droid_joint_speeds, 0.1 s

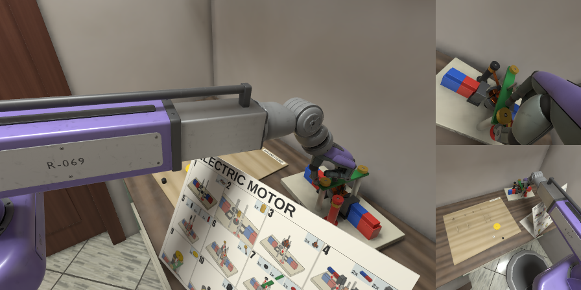R joints 11 84 132 -7 -48 11, 758 -137 134, -1 -1 -100, 95 -32 0, 17, tips 15 23 122, 15 73 123, 6 37 87, -8 31 78, -18 32 71. Torso joints 696. Base. Camera 282 -422 584, 41 72 -57, 86 -51 -3

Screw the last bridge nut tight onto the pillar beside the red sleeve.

[0.26, 0.02, 0.070, 1.37, -0.43, -2.39, 0.86, 0.000, 0.019, 0.000, 0.001, -0.014, 0.000, 0.000, 0.000, 0.000, 0.000, 0.000, 0.000, 0.000, 0.000, 0.000, 0.000, 0.000, 0.000, 0.00]
